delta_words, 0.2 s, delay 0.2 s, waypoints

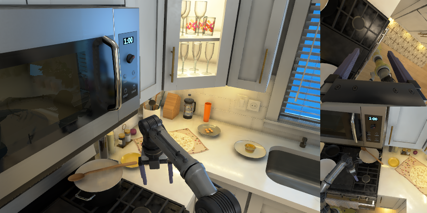R 10 576 622, 12 99 12, 99 -12 -2, 80. Camera 887, 1 42 91, 100 -3 0

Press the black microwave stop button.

R right 4 up 1 away 7 close 12
